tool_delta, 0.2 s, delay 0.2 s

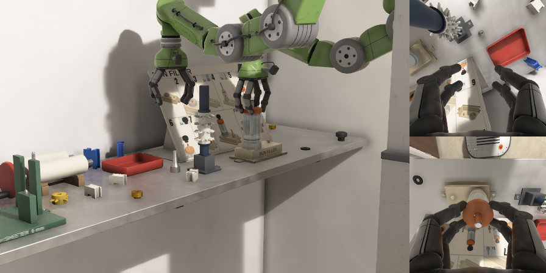R 144 311 1908, 0 100 -1, -66 -1 -76, 37, tips 19 -26 145, 18 27 145, -18 28 145, -18 -27 146. L -97 271 1833, 0 100 0, -96 0 -27, 60, tips 18 38 147, 18 -38 147, -18 -37 147, -18 37 147. Base. Camera 466, 0 20 98, 100 0 0

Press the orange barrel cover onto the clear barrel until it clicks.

R500500500500500503504t500497501i500501500m500501500r500497501 L500500500500500500501t500500500i500500500m500500500r500500500 B500500500
